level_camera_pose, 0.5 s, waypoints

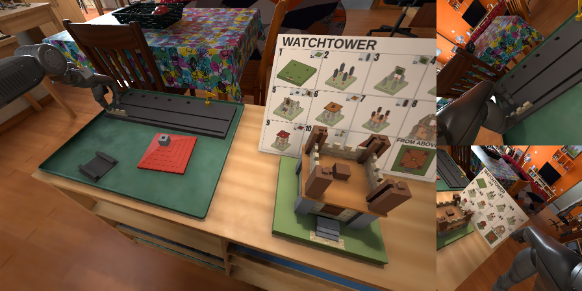R 470 114 101, 0 100 0, -5 0 100, 96, tips 15 -12 123, 21 106 124, 4 106 125, -13 107 122, -28 104 102. L -395 360 538, -7 100 2, -30 0 -95, 21, tips 15 -29 124, 24 -65 126, 6 -65 125, -10 -40 66, -21 -39 60. Base. Camera 421, -4 74 67, 100 6 0
R618528275500600500495500600096t500500500i500500500m500500500r500500500l500500500 L401590384493600502470500405021t500500500i500500500m500500500r500500500l500500500 B500500500

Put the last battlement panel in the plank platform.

L402597384l499499500
